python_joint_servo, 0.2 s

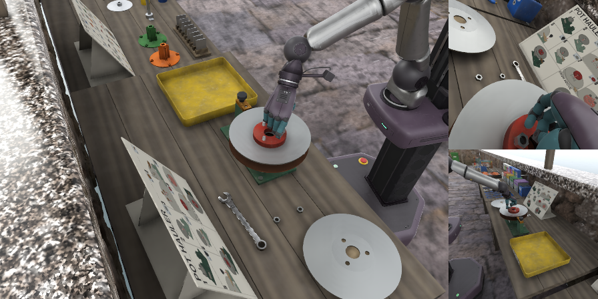R joints -6 23 0 91 39 46 -71, 572 147 921, 0 0 -100, 59 81 0, 17, tips 17 25 106, 17 69 108, 6 43 75, -10 40 66, -21 39 60. Torso joints 536. Base. Camera 917 863 1674, -16 -66 -73, -97 22 1
arm.servo_j([-0.103, 0.407, -0.005, 1.585, 0.673, 0.806, -1.234])
arm.gripper.move(0.017)
arm.move_thumb(0.017, 0.025, 0.106)
arm.move_index(0.017, 0.069, 0.108)
arm.move_middle(0.006, 0.043, 0.075)
arm.move_ring(-0.010, 0.040, 0.066)
arm.move_little(-0.021, 0.039, 0.060)
torso.move(0.536)
base.move(0.000, 0.000, 0.000)

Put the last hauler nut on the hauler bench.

arm.servo_j([-0.102, 0.411, -0.002, 1.591, 0.677, 0.797, -1.242])
arm.gripper.move(0.016)
arm.move_thumb(0.017, 0.024, 0.107)
arm.move_middle(0.006, 0.043, 0.074)
arm.move_ring(-0.010, 0.040, 0.065)
